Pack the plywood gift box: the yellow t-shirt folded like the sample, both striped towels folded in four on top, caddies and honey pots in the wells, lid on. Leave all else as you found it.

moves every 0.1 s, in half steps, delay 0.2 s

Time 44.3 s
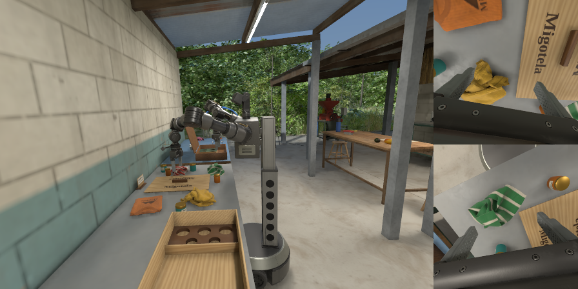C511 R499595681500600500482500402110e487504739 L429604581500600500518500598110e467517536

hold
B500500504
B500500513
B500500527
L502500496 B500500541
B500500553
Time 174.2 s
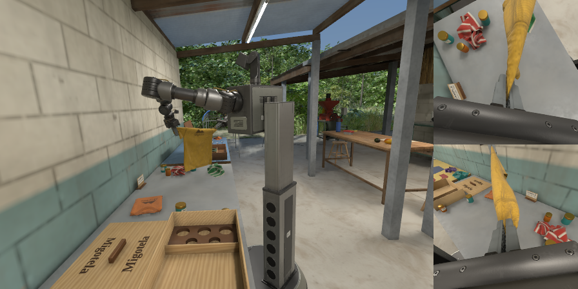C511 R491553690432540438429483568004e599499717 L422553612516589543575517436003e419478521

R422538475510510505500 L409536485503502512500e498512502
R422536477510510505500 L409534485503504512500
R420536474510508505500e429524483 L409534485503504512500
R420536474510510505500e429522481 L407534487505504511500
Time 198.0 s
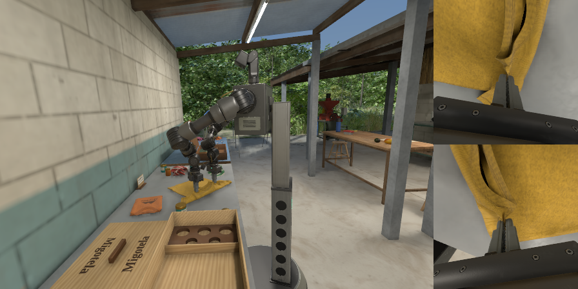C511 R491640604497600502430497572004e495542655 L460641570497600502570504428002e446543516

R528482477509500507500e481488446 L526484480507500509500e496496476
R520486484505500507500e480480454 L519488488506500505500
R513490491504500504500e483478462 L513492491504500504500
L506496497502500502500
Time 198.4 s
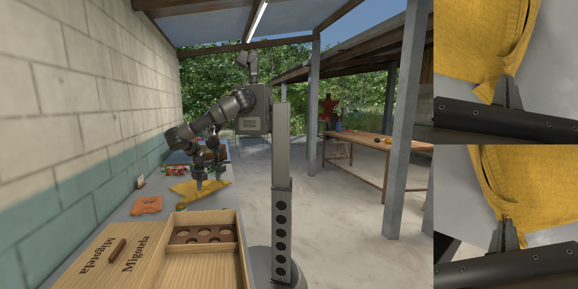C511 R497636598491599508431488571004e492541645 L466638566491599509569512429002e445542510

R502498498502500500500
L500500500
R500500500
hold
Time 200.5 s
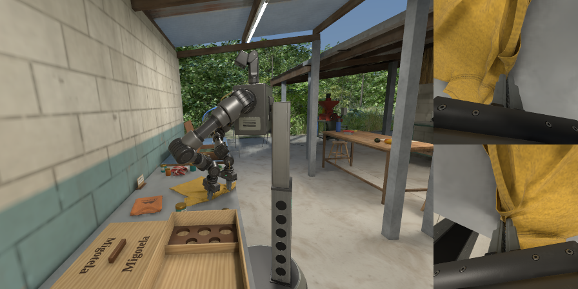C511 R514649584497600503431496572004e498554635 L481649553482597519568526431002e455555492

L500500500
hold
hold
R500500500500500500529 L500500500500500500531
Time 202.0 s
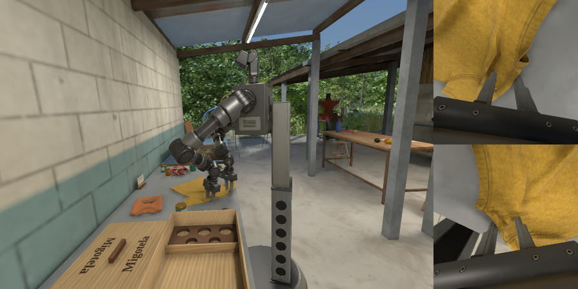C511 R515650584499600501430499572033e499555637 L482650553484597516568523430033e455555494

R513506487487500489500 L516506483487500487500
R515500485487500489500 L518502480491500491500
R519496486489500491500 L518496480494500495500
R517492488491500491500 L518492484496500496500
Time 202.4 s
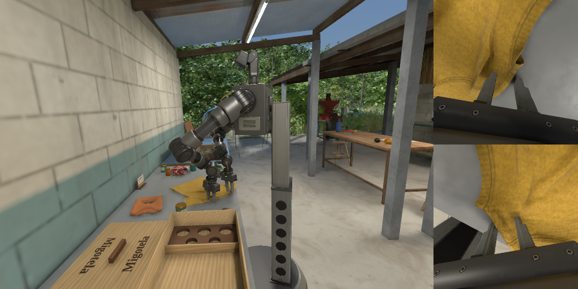C511 R517651582506600493431509571033e501557641 L484651550492599508569511429033e454555498

R513486493495500493500 L511484489496500498500
R506478499495500493500 L507478495496500498500
R504474502 L502474498
R504472504496500496500 L502474498498500498500
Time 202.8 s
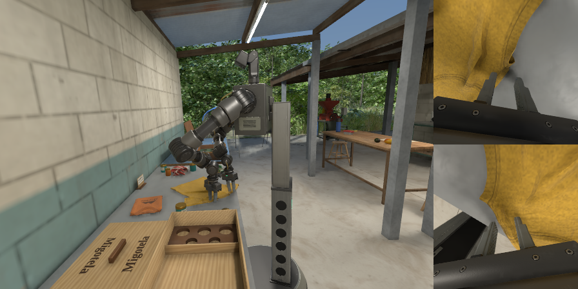C511 R519649580511599489431516571033e501556643 L487649548494600506570508429033e453554498

R506472503 L504472498
R504472502496500498500 L504472496498500498500
R504476500496500498500 L502476498
R504480502 L502480498498500498500
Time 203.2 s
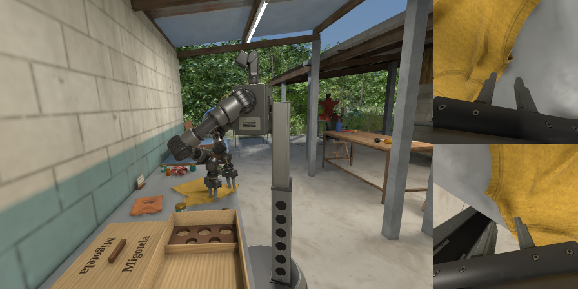C511 R520643580513598487432519570033e499554646 L487643547496600505570507429033e451551499

R502486502498500498500 L502486498
R502490500 L502490498
hold
hold
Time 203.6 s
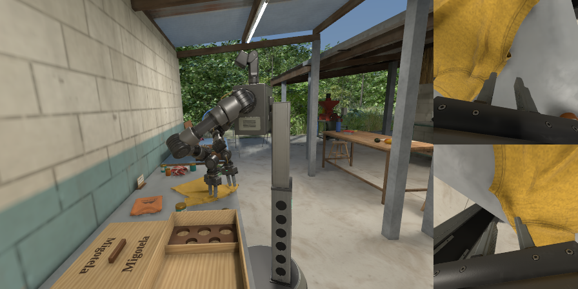C511 R520640581514598485432521570033e499552647 L487640547497600504570506428033e450550500

hold
R494494518502506500500 L500496502498504500500
R488490537504514500500 L502494504498508500500
R480482562508524503500 L501488506498512500500
R477478578510532505500 L503486506498514498500
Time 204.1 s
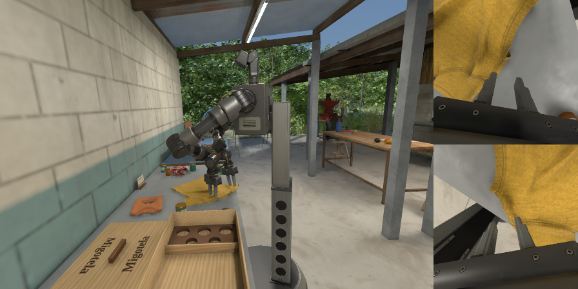C511 R520639582514598486434520572033e498551650 L488640547497600504569505427033e450549502

R473474590511536507500 L503484506496514498500
R473474592511536507500 L503486506496514498500
R475474590512536505500 L503484506496516500500
R475474590512536505500 L503484506496516500500
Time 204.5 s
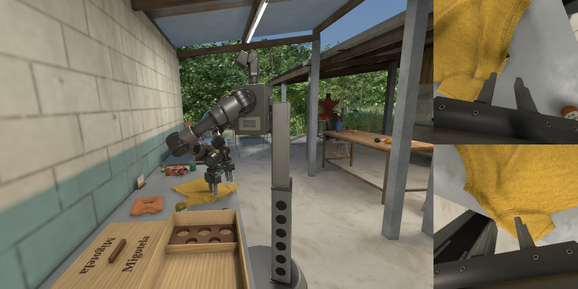C511 R515635597508599489450513585033e499546663 L488637548498600503562503422033e448548505

R473474590512536505500 L503484506498516498500
R474476588512536505500 L503486506498516498500e490482523
R472480586510536505500 L503486506498518498500e487474531
R470486580508536503503 L503488508498520500503e486470539
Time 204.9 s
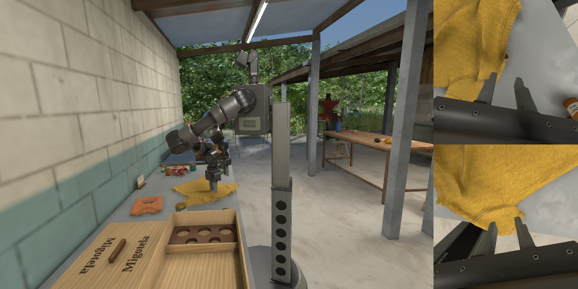C511 R510630615503600495471505596033e502539676 L489634550499600501553501415033e447545509

R467492575506538501500 L503490508498524500500e489476531
R463496569502538500504 L503492508498526500500
R462498565500538500500 L503492506500528500500
R462500563500538500500 L501492506500528500500
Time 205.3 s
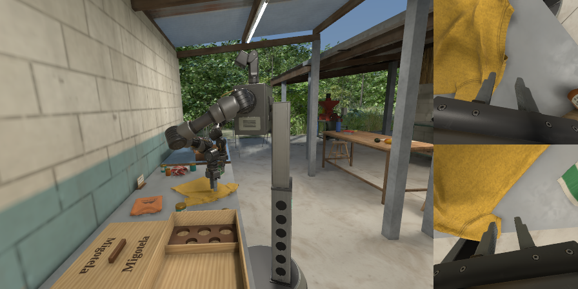C511 R505628628501600499493501600036e506534685 L489632551500600500542500409036e445541515

R464500563502538500500e525480536 L501494506500528500500
R462500563500538500503e523480532 L503494508500526500503
R462500563500538500500 L503492508500526500500
R462500565500538500500 L503492508500528500505
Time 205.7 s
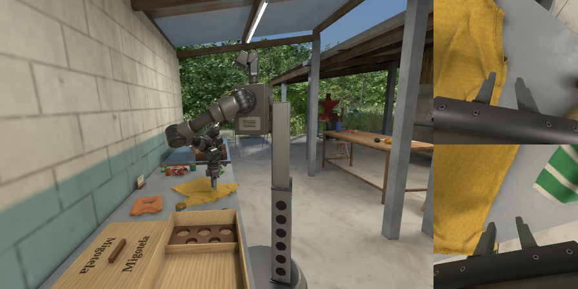C511 R497627642501600500522500598040e513530695 L490631552500600500522500403036e444540518

R464500563500538502500 L503492506500528500500
R462500565500538502503 L503494506500528500500
R462500565500538500500 L503494506500528500500
R462498563500536500500 L501494506500528500500
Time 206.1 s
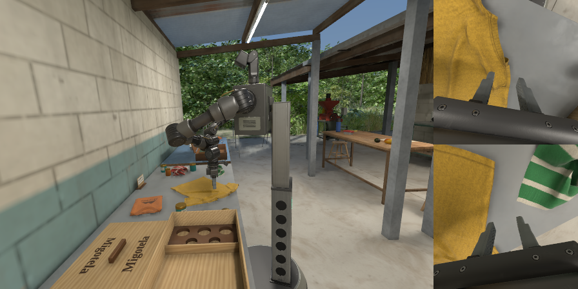C511 R490628655500600499546501589043e518528701 L490629554500600500504500400041e444538521

R467498555502532500500 L501494506500524500500
R472500546502528500500 L501494506500520500503
R481500532500520500500 L502496504500514500500
R486500523500514500500 L502496502500510500500
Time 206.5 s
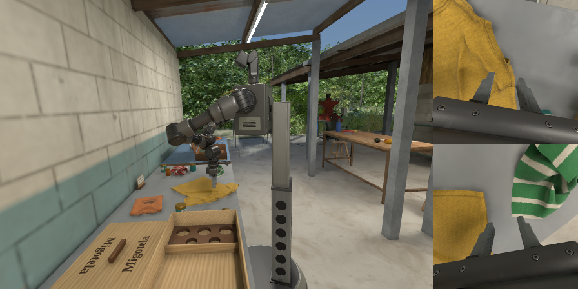C511 R483627667500600500565500576043e520526703 L491628555500600500487500401041e444538523

R493498513500508500500
hold
hold
hold
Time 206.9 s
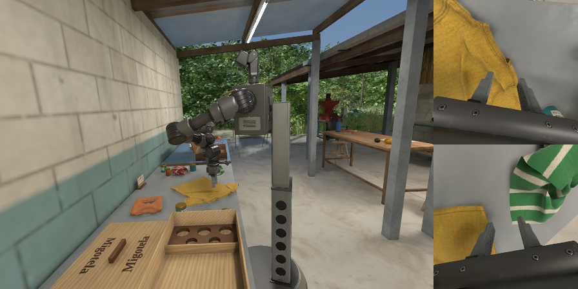C511 R480627671500600499572500570043e520526703 L491627556499600500481500402044e444537523

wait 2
B500500495
B500500481
B500500462
B500500450
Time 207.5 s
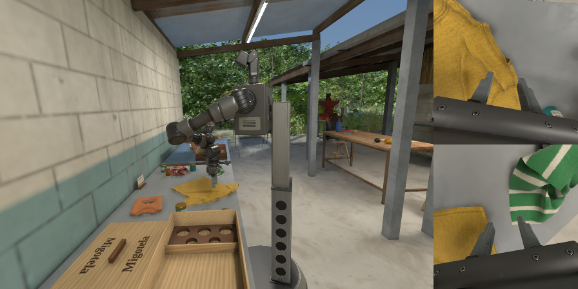C511 R480627671500600499572500570043e521526703 L491627556500600500481500402044e444537524

R504502504 B500500448
L502500504 B500500459
B500500477
hold
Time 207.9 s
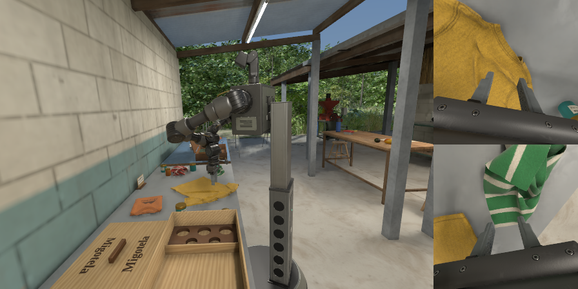C511 R497628683500600499581500559043e543526709 L491627567499600500467500406044e439537544

R495498493 L497500492
hold
L500500500
hold
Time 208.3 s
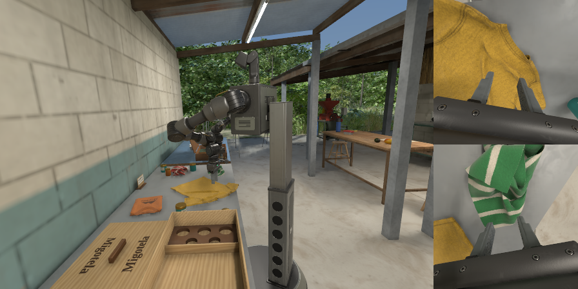C511 R499627684500600499582500557043e545526710 L490627569500600500465500406044e439537545

hold
hold
hold
R489502489502498502500 L511502513500506500500
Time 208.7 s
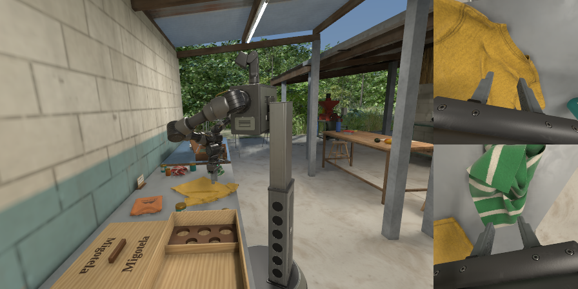C511 R500628684500600499582500557043e544526710 L491627569499600500465500406044e439537545

R478506480504496502497 L525502533500512500496
R463512466504494504500 L543504556500520500500e533498579
R452514457505492507496 L552506569500524500494e543488600
R446516451507490509500 L555508578500528500500e551490601
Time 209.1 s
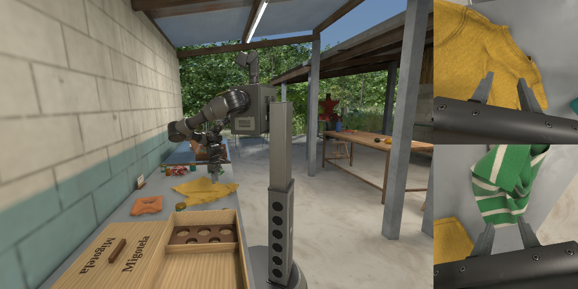C511 R497628682499600501581500558040e541528707 L494628573500600500460500408044e442538552

R446516451507490509500 L557508578500528500500e556500590
R446516453505490509500 L557510578500528498500e559508576
R446518455505492507500 L557516576500526498500e560510568
R450522459504494504500 L553524575500522500500
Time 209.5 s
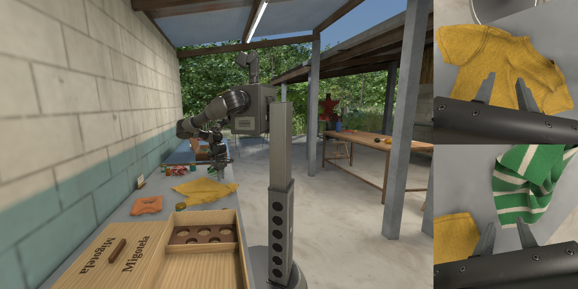C511 R486631673494600505578502563038e532531699 L504630588500600500444500417038e453537571

R453528463 L551532575500518502497
R455530468 L549538575500516502497
R455530468 L547538573500516502500
R460528472 L542534566500514502500e567526534
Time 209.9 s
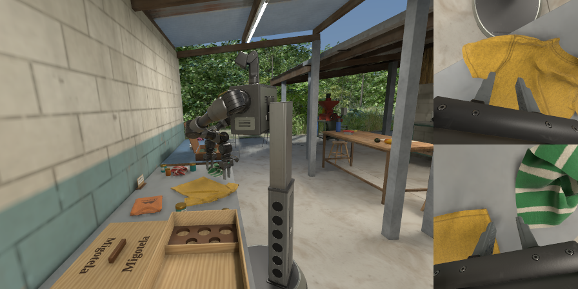C511 R477636665491599506575502566038e524535690 L514635602499600499433499426035e466541582

R468524477 L535528556500512502500e558532520
R475516484 L526522539500508500500e543530508
R481510486 L518514526500506500500e530522505
R491506493 L509506515e516512502
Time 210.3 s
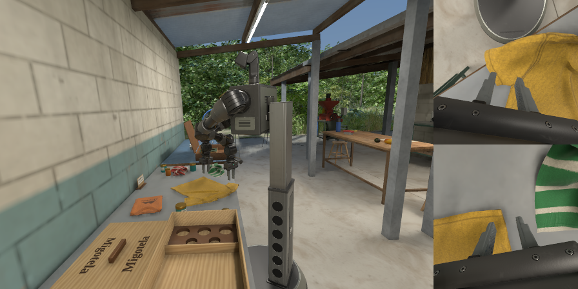C511 R469641660491599506575502566038e518538682 L522641614498600498426498433035e478546587

L503502506
hold
hold
hold
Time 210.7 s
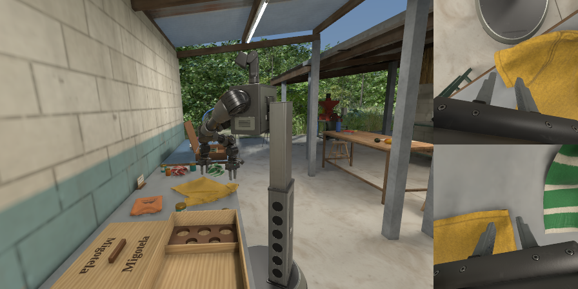C511 R468642659491599506575502566038e518539680 L524642617498600498425498434035e480548587

R500504500e500504502 L500504500e500504502
R500516500e498516500 L500516500e500516502
R500528500e500528500 L500528500e500530500
R500530500e500530500 L500532500e500532500
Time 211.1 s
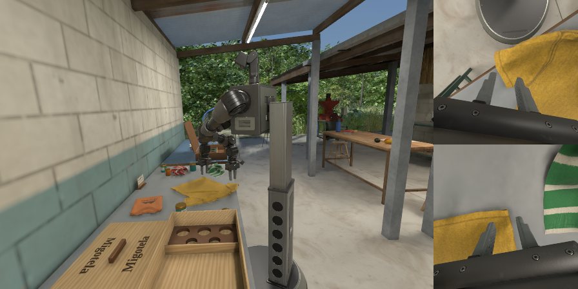C511 R468644659491599506575503566038e517540680 L524644617498600498425498434035e480549587

R500520500e500522502 L500522500e500522500
R500508500 L500508500
hold
hold
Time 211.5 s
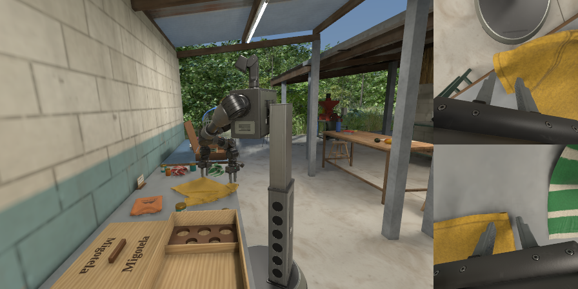C511 R468648659491599506575502566038e518544680 L524648617498600498425498434035e480553587

hold
hold
R498500498
R496500496 L500500500500502500500 B500500496
R493500491500498500500 L504500502 B500500491
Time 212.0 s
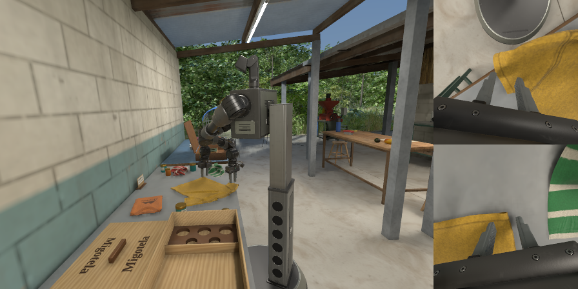C511 R468648659491599506575503566038e517544680 L524648617498600498425498434035e480553587

R493500491 L508500505500504500500 B500500485
R493500489500496500500 L509500507500504500500 B500500483
R491500489500496500500 L507500507500504500500 B500500484
R487500485500496500500 L504500502 B500500487
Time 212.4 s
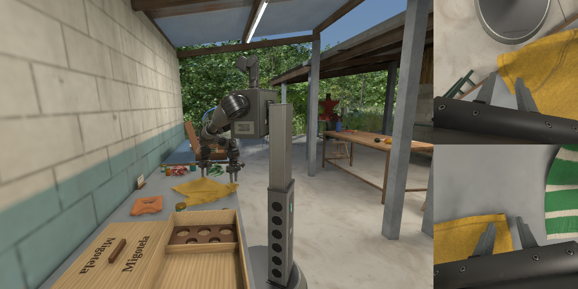C511 R470648661491599507577502564038e520545680 L527648619498600499421498438035e482553591

R483500484500496500500 L498500498500500500500 B500500491
R484500482500496500500 L495500493500498500500
R483500484500496500500 L493498493500496500500
R487500487500496500500 L493498493500496500500
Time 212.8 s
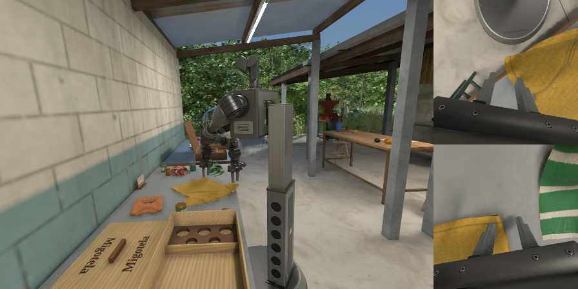C511 R470648661491599507577503564038e521545678 L528648621498600498419498441035e482553594

R491498489
R496498496
hold
hold
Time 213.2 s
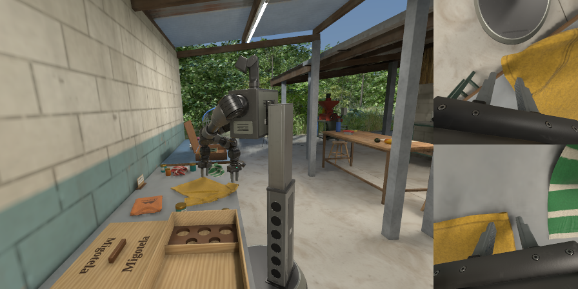C511 R468648659491599506575502566038e520545676 L527648620498600498421498439035e481553593

hold
R500502500 L496502500500496500500
R502504500 L494504501500494500500
R504510500 L490508503500492500500
R504512500 L490510503500490500500
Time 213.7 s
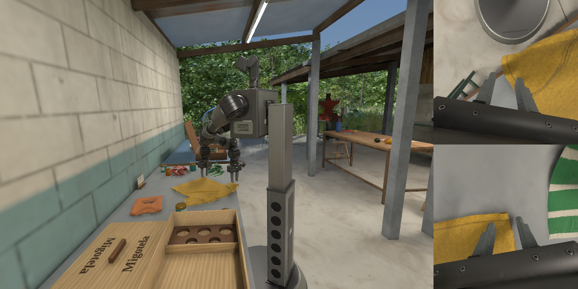C511 R468648659491599506576503566038e520545676 L527648620498600498421498438035e481553593

R502514500 L492512501
R500510500 L498512500
R500508500 L500510500
R500506500 L502508500
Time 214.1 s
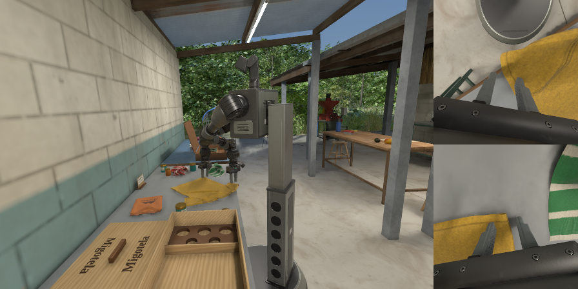C511 R468650659491599506576503565038e520546675 L525650620498600498425498434035e481554592

hold
hold
hold
hold
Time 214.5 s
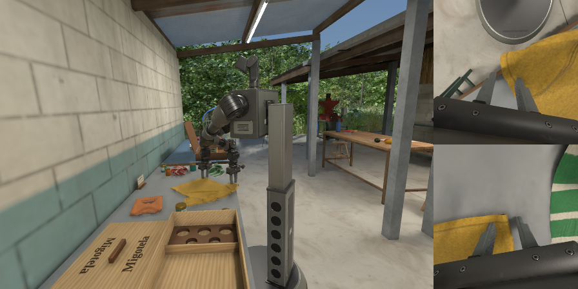C511 R468651659491599506575502566038e520547675 L525651620498600498425498434035e481555592

L500500500
R500502500 L500502500
R500504500 L500504500
R500506500500500500491 L498504498500500500494
R498504498
R496502496500500500484 L496502496500500500487
R496504496 L494502495
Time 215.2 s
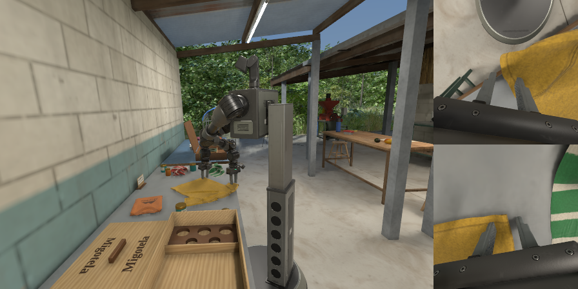C511 R468652659491599506575503566038e520547674 L525652620498600498425498434035e481555591

R496504496500500500492 L494502495500500500492
R496504496 L494502495
R496504496500500500494 L496502496500500500494
R496504496 L494502495
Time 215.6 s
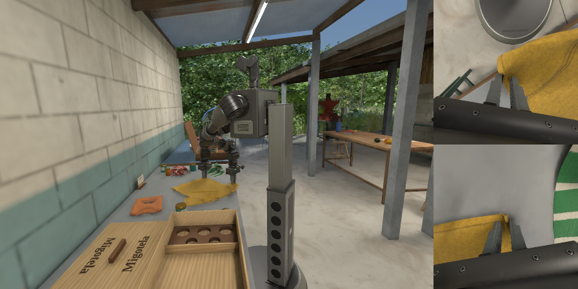C511 R467652658491599506575503566014e520547674 L525652619498600498425497434014e480555591

R496504496500500498495 L494504495500500500495
R496504496 L492504495
R496504496 L494502495
hold
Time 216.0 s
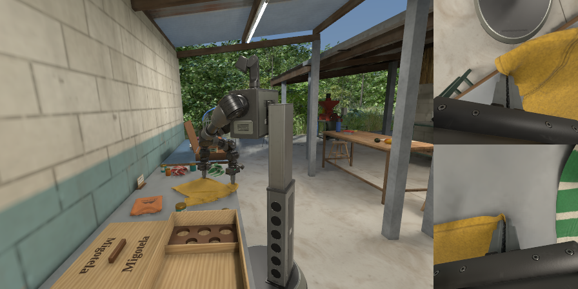C511 R466652657491599506575503566003e519547672 L524652619498600498424497434002e479555590

L496504498
hold
hold
Re506510499
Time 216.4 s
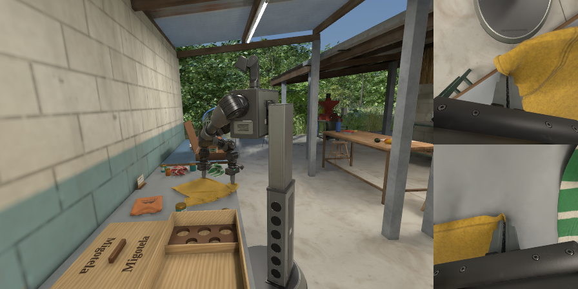C511 R466652657491599506576503566003e518547672 L523652618498600498425497434002e479555590

Re516526500
R500504498e524538500
Re526542498
Re526542496
Re527542492
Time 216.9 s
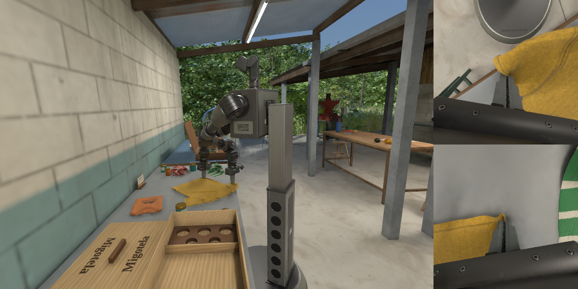C511 R466652657491599506575503566003e522553672 L523652618498600498425497434002e479555590

Re527542491
Re527540489
Re527540487
R500504500e528540483
